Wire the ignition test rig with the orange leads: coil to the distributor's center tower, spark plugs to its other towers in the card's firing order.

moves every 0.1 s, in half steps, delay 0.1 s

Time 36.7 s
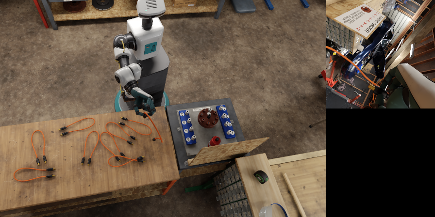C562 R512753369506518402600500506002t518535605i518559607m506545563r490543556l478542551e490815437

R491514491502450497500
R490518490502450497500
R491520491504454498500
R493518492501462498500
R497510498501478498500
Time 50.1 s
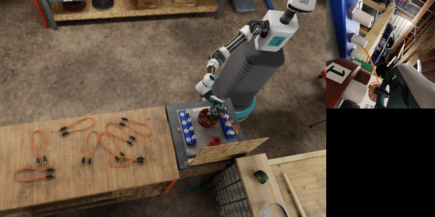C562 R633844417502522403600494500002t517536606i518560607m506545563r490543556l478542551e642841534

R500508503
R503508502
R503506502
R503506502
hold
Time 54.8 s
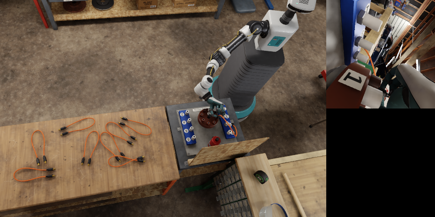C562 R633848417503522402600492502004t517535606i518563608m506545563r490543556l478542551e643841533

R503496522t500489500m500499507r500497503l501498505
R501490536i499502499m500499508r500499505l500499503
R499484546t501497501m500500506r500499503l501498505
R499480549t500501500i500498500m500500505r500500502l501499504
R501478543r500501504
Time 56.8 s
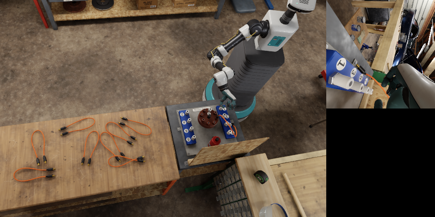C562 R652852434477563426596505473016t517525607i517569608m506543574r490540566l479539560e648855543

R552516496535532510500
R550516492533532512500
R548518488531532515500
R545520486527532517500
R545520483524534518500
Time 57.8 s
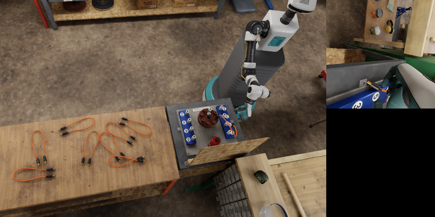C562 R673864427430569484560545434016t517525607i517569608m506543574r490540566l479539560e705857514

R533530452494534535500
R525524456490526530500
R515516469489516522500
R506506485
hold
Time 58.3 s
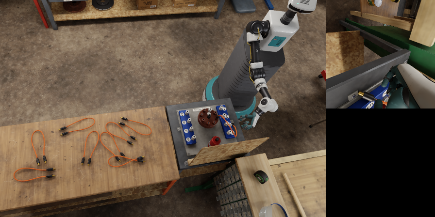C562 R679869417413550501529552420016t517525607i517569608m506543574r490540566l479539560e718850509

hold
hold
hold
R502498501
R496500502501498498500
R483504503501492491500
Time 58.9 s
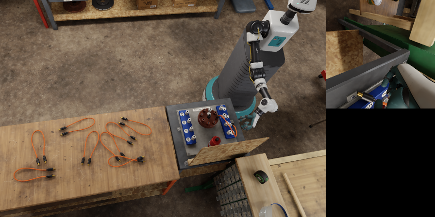C562 R678870417413550500530552420016t517525607i517569608m506543574r490540566l479539560e718850509

R470510503503488485500
R460514503504484481500
R462516502503486482500
R469514502500492490500
R479512502501496496500
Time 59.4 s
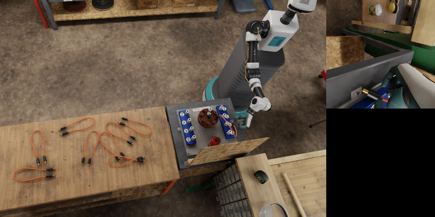C562 R670874416421561492545549425016t517525607i517569608m506543574r490540566l479539560e710852510

R483512500
R484510498
R487508501
R492502501
hold
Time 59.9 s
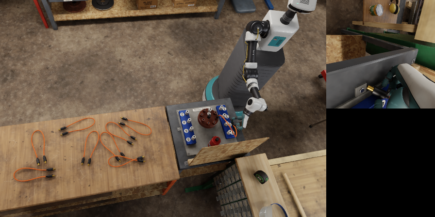C562 R666877416422562492546548426015t517526606i517569608m506543574r490540566l479539560e706853510

hold
R499500502t501504501i501495500
R502498501
Rt500504501i500495500
Ri500495500
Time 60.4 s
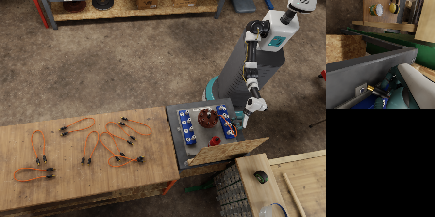C562 R666877416422562492546548426010t518529606i518565608m506543574r490540566l479539560e706853510

Ri501495500
Rt500502501i501495500
Rt500503501i500495500
R499498502i499500500
R499488502t501511495i502489493m500500499r500500498l500500498
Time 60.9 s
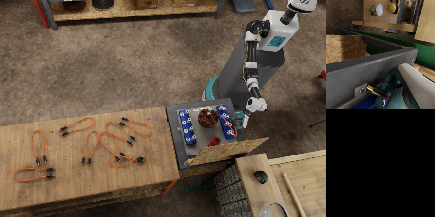C562 R666877416422562492546548426005t517531606i518560609m506543574r490540566l479539560e706853510

R499478502t503523487i505478484m500500497r500500497
R499478502t504530478i507472475r500500497l501500497
Rt504528480i507473477m500500497r500500497
Rt504530479i507471476m500500497r500500497l501501497
Rm500500497r500500497
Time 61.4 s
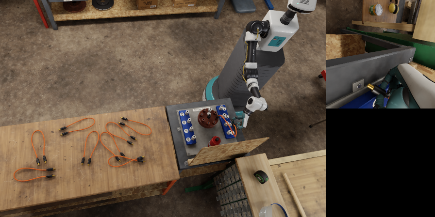C562 R665874416422562492546548426001t518535605i518559607m506543570r490540562l479539557e706852509

Rt504528479m500500497r500500497l500500498
R503496502i508469475m500500497r500500497l500500498
hold
Rm500500497r500501498l500501498
hold
hold
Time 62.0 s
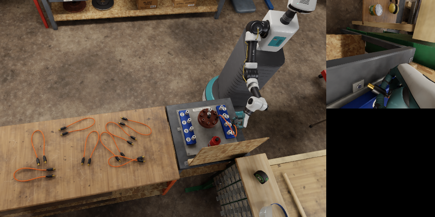C562 R666874416422562492546549426001t518536605i518560608m506543565r490541558l479541553e706852509

Ri508469474m500501498r499501499l500501499
hold
R498484496498502503500
R493462485494504505500m500501500r500501499l500500499
R485440467485508511500
R475430450474514518500
R470430443467518525500
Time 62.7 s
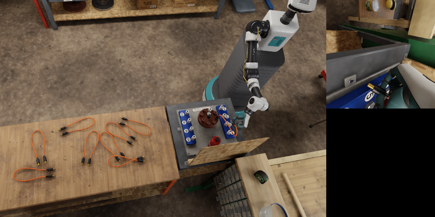C562 R663866411418557491540545420002t518536605i518560608m506545563r490542556l478542551e705847505

R468432445463518527500
R473440453463514527500
R477446461462512529500
R482454470462510529500
R487462478460508528500
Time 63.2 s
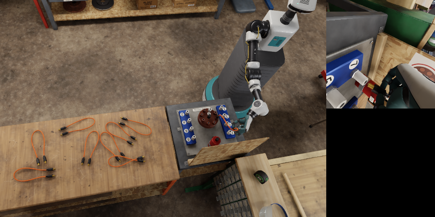C562 R655850398406532489519524405002t518536605i518560608m506545563r490542556l478542551e704841502

R491472489460506528500
R496484502460504528500
R502496514460500528500
R506508526462498524500
R509518529471496519500
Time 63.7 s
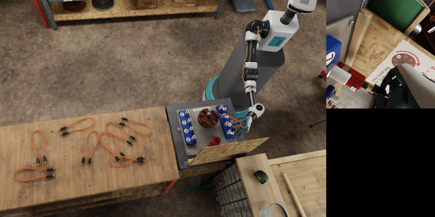C562 R653845396401508487513496401002t518536605i518560608m506545563r490542556l478542551e701846505

R507520520485498511500
R504514508
R502504504499500502500
hold
hold
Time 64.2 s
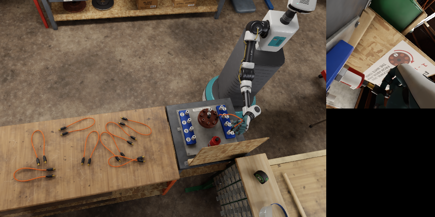C562 R654849400401497485516484403002t518536605i518560608m506545563r490542556l478542551e699853510

hold
hold
Rt503527480r500501500
hold
hold
R503496502504496495500
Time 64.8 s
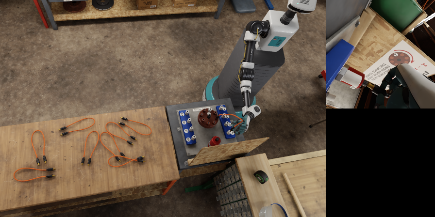C562 R654849400401497485516484403002t517536605i518560608m506545563r490543556l478542551e699853510

R503498502510490493500
R502500504515484489500
R499502504521482485500
R499500504522480484500
R502500504522480484500
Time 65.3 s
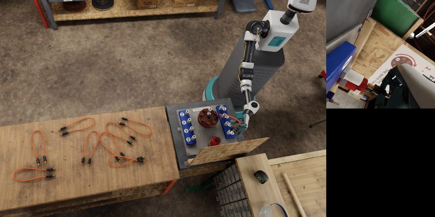C562 R654851399405511472527496404002t517536605i518560608m506545563r490543556l478542551e700856513

R503506502517484487500
R504506501509490491500
R502504501
R500498503
hold
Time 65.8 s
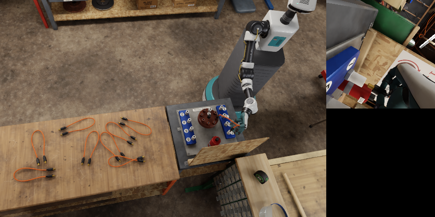C562 R654853399408520466535501406002t517536605i518560608m506545563r490543556l478542551e701857514

hold
R503496502
hold
R503498502
R502502504498500499500
R502506504
R500510503498500499500
R502510501
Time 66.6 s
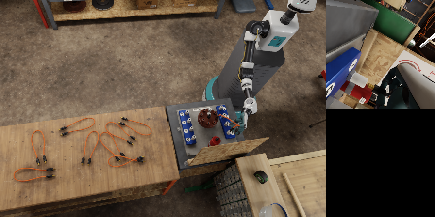C562 R654854399408520466535500406002t517536605i518560608m506545563r490543556l478542551e700858514

R503508502
R502508504
R502506504
Rt505526481i508468473
hold
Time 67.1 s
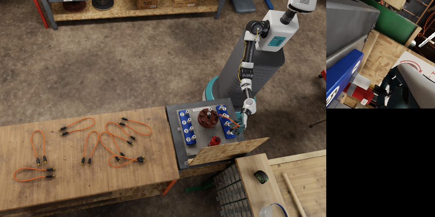C562 R654856399408520465535499406001t516537605i518561608m506545563r490543556l478542551e700858515

hold
R502512504
R501520506
R501522506503500500500
R499524504
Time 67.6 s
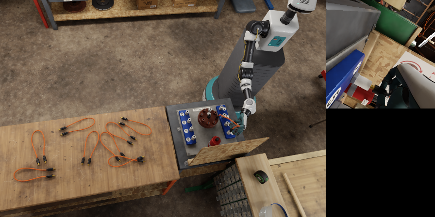C562 R654857399408520465535499406001t516537605i518561608m506545563r490543556l478542551e700858515

hold
hold
hold
hold
R500526507506500499500
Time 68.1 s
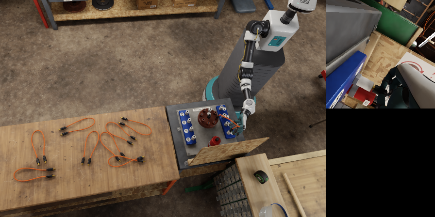C562 R654858399408520465535499406001t516537605i518561608m506545563r490543556l478542551e699858515

R500534507
R499540509t507526479i508468475
R499542509506500499500
hold
hold
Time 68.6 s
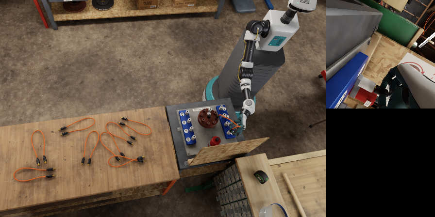C562 R654860400409521465536499407001t514538605i518562608m506545563r490543556l478542551e699859515

hold
R499518504
R500506503503500500500
R503492502499500502500
R502482504498500503500
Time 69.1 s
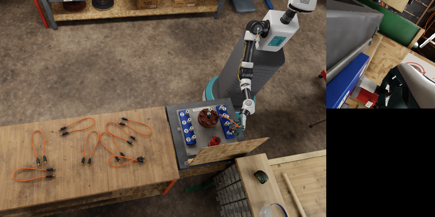C562 R654859399409522465536499407001t515537605i518562608m506545563r490543556l478542551e699859515

R504480505
hold
hold
R504484505497500500500
hold
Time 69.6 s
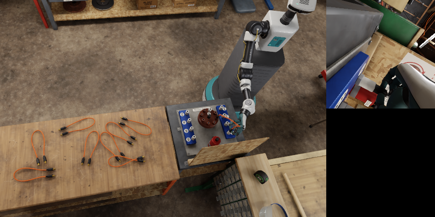C562 R654859400409520465536499407001t518537605i518562608m506545563r490543556l478542551e700859516

hold
R503490502t502515491i504481490
R503496502500500500500t499500500i500499500
R502496501t500498500i500502500
R503496500t501497500i500504500
R512496501t500491500i499508499m500499503r500499502l500499501
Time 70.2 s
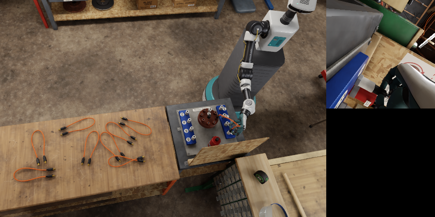C562 R654858400408520465536499407005t518535606i518563608m506545563r490543556l478542551e700859516

R521494505t499489501i499508499m500499507r500500504l501497503
R533488512t499492501i499503500m500498507r500499505l501498505
R541484518t500498500m500499507r500499503
R545480520t500501500i500498500r500497504
R540480517m500501503r500498503l500501503
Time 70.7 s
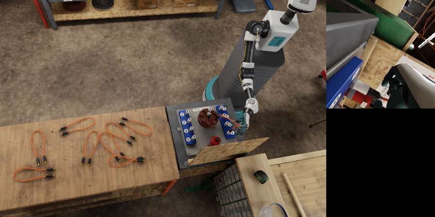C562 R660856401409520465536499407017t517524606i517569608m506543571r490542561l479539555e704860517

R525484510r500498503
R511492505m500500501r500500502l500500502
Rr500500502l500500501
hold
Rl501500501
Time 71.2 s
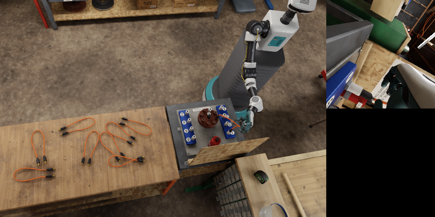C562 R665854403409520465536499407015t517525606i517569608m506543574r490540566l478540558e708861518

hold
R503492502t499494500i499506500
R503468502t498486507i498516510l500499501
R503436502t498483514i498519516
R502404501t499485515i499513513
R502388501t500492509i500505506
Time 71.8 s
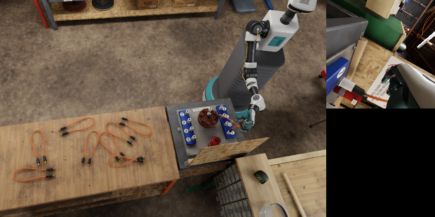C562 R665843403409520465536499407043t515508620i515588623m506543574r490540566l479539560e709858515

R503380502
R503378502t500499501
R503380502
R503378502
R503378502t500499500
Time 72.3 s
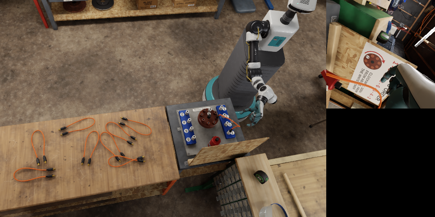C562 R665817403409520465536499407046t515505623i515589624m506543574r490540566l479539560e711849507

R503382502
R503402502
R503422502
R502456501
hold
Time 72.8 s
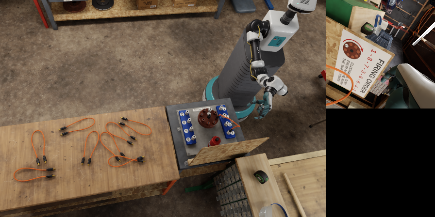C562 R665792403409520465536499407047t515504623i515589624m506543574r490540566l479539560e711833499

hold
hold
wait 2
B499497502
B499492504
B498486506
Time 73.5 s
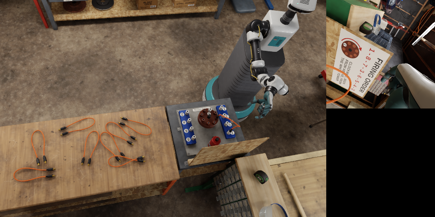C562 R666792403409520465536499407047t515504623i515589624m506543574r490540566l479539560e711832498

B497482507
B497478509
B497474512
B496470514
B495465515
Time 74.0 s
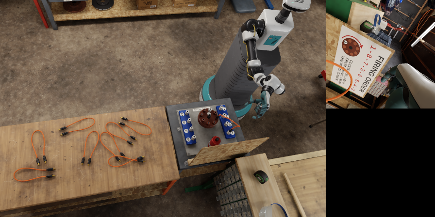C562 R661792403410520462539499408047t515504623i515589624m506543574r490540566l479539560e703832499

B494462516
B494458518
B494456520
B494453521
B493451522
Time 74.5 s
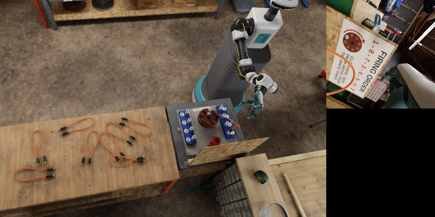C562 R651792401412520456545499410047t515504623i515589624m506543574r490540566l479539560e688832500

B493448523
B493445524
B493444524
B492442525
B492442526
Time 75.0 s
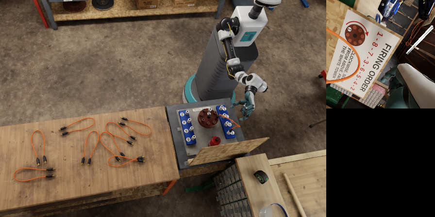C562 R639792398417520449552499415047t515504623i515589624m506543574r490540566l479539560e667832500

B492442526
B492441526
R505496504 B492441526
B493442526
B493442525
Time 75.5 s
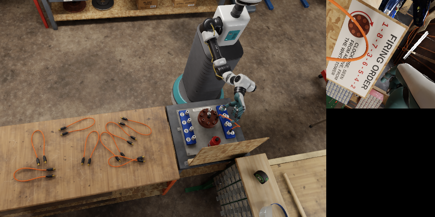C562 R626792394422520441560499420047t515504623i515589624m506543574r490540566l479539560e643832497

B492444525
B492444525
B493447523
B493449522
B493451521
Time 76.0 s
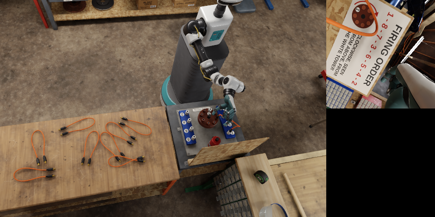C562 R612792388428520433568499427047t515504623i515589624m506543574r490540566l479539560e618832492

B494454520
B495457519
B495462518
B495465516
B495468514
